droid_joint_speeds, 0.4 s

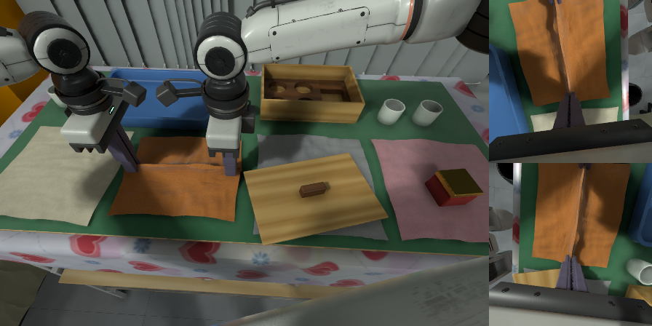R joints 100 21 -105 99 98 -77 2, 434 -52 48, 0 0 -100, 96 -27 0, 3. L joints 92 34 -96 93 92 -85 -47, 490 152 46, 0 0 -100, -96 27 0, 3. Torso joints 398. Base. Head -12 53. Camera 142 -16 459, 58 -13 -80, -22 -98 0

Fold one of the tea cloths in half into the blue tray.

[0.11, -0.04, 0.13, -0.10, 0.16, -0.19, -0.07, 0.97, 0.13, 0.01, 0.10, -0.04, 0.12, -0.20, -0.05, 0.97, 0.000, 0.000, 0.000, 0.000, 0.00, 0.00]
